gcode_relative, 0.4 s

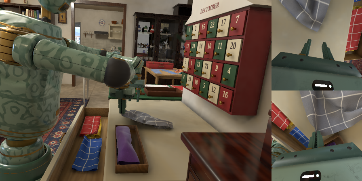R 471 11 817, 5 8 -100, 91 -42 1, 4. L 549 224 818, -3 -11 -99, -94 35 -1, 38. Base. Camera 414 -885 1118, 12 97 -21, 99 -11 6

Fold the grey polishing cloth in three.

T1 G91 G1 X-23.9 Y-26.7 Z22.1 A2.8 B-1.0 C0.7 S5.6
